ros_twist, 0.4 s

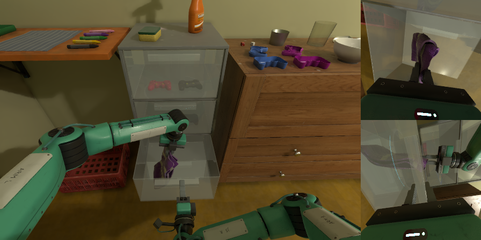R 492 -29 415, 100 -1 0, 0 0 100, 24. L 644 24 429, -1 20 -98, 1 -98 -20, 10. Base. Head -3 40. Camera 139 -5 1066, 76 -4 -65, -5 -100 0

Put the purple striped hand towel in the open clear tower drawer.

right_twist: {linear: {x: 0.000, y: 0.000, z: 0.000}, angular: {x: 0.00, y: 0.00, z: 0.00}}
right_gripper: {position: 0.017}
left_twist: {linear: {x: -0.001, y: -0.096, z: -0.074}, angular: {x: 0.07, y: -0.01, z: 0.01}}
left_gripper: {position: 0.006}
cmd_vel: {linear: {x: 0.000, y: 0.000}, angular: {z: 0.000}}
head: {pan: 0.00, tilt: 0.00}
